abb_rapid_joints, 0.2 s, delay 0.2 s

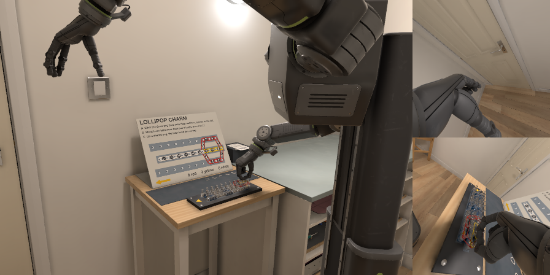R joints -54 13 36 113 73 -50 -65, 165 -398 39, 0 0 -100, 94 33 0, 0, tips 15 37 90, 21 42 92, 6 37 53, -9 36 47, -19 35 43. L joints 123 28 -112 98 83 -67 72, 569 69 460, 0 0 -100, -100 0 0, 81, tips 13 10 103, 18 -89 104, 3 -89 105, -11 -90 102, -24 -88 86. Torso joints 859. Base. Camera 238 682 466, 7 -97 -23, -100 -8 1
T_ROB_R: MoveAbsJ [-54.2,13.4,36.4,112.8,73.4,-50.3,-64.8], vmax, fine, tool0;
T_ROB_R: g_MoveTo 0.0;
T_ROB_R: Set_thumb [15.4,36.7,90.4];
T_ROB_R: Set_index [20.7,42.0,91.9];
T_ROB_R: Set_middle [5.8,37.5,53.0];
T_ROB_R: Set_ring [-8.6,36.2,46.8];
T_ROB_R: Set_little [-18.6,35.0,42.8];
T_ROB_L: MoveAbsJ [123.5,27.9,-112.1,98.3,83.0,-67.0,72.4], vmax, fine, tool0;
T_ROB_L: g_MoveTo 80.6;
T_ROB_L: Set_thumb [12.6,10.3,103.3];
T_ROB_L: Set_index [17.7,-89.0,104.3];
T_ROB_L: Set_middle [3.3,-89.5,105.3];
T_ROB_L: Set_ring [-10.5,-90.1,102.1];
T_ROB_L: Set_little [-23.6,-87.9,85.7];
Set_torso [859.2];
Set_base [0.0,0.0,0.0];

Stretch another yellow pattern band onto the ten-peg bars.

T_ROB_R: MoveAbsJ [-54.1,13.3,36.1,112.6,73.2,-50.3,-64.9], vmax, fine, tool0;
T_ROB_R: g_MoveTo 0.3;
T_ROB_R: Set_thumb [15.1,43.1,87.5];
T_ROB_R: Set_index [17.5,35.9,87.9];
T_ROB_R: Set_middle [5.8,37.6,53.3];
T_ROB_R: Set_ring [-9.0,36.6,47.3];
T_ROB_R: Set_little [-17.9,34.9,43.4];
T_ROB_L: MoveAbsJ [123.4,27.7,-112.1,98.0,83.1,-67.0,72.2], vmax, fine, tool0;
Set_base [-0.2,0.2,0.0];
